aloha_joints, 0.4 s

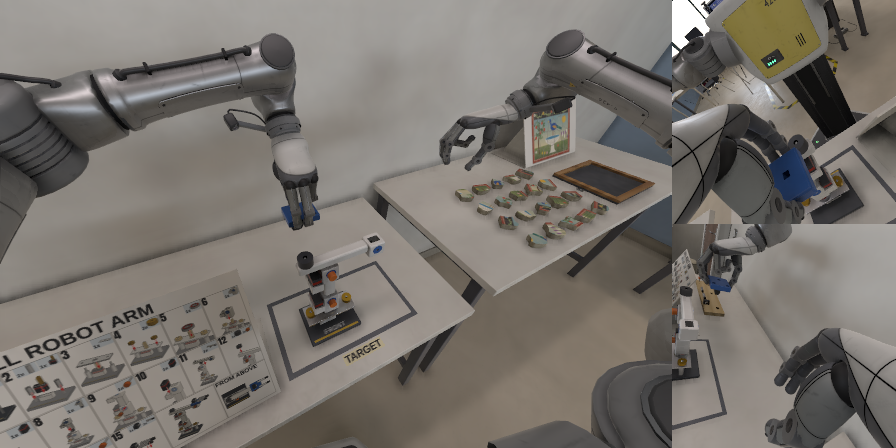R joints 67 84 -49 80 136 -79 -42, 621 -433 351, -10 25 -96, 50 85 18, 38, tips 14 23 134, 25 78 135, 7 77 136, -11 43 72. L joints 99 34 -71 84 141 -97 -89, 533 -18 325, -3 -1 -100, 97 25 -3, 50, tips 13 -18 134, 26 -84 136, 7 -84 135, -11 -46 60. Torso joints 666. Base. Camera 139 -20 632, 74 -15 -66, -20 -98 0
[1.728, 0.587, -1.236, 1.467, 2.469, -1.689, -1.555, 0.48, 0.013, -0.018, 0.134, 0.026, -0.084, 0.136, 0.007, -0.084, 0.135, -0.011, -0.046, 0.060, 1.171, 1.468, -0.847, 1.398, 2.375, -1.373, -0.742, 0.37, 0.014, 0.023, 0.134, 0.025, 0.078, 0.135, 0.007, 0.077, 0.136, -0.011, 0.043, 0.072, 0.666, 0.000, 0.000, 0.000]

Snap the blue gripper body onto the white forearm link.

[1.810, 0.384, -1.208, 1.329, 2.472, -1.645, -1.478, 0.34, 0.014, -0.048, 0.127, 0.024, -0.068, 0.133, 0.006, -0.069, 0.131, -0.011, -0.046, 0.060, 1.169, 1.468, -0.847, 1.399, 2.376, -1.371, -0.742, 0.36, 0.014, 0.023, 0.134, 0.025, 0.078, 0.135, 0.007, 0.078, 0.136, -0.011, 0.043, 0.071, 0.667, 0.000, 0.000, 0.000]
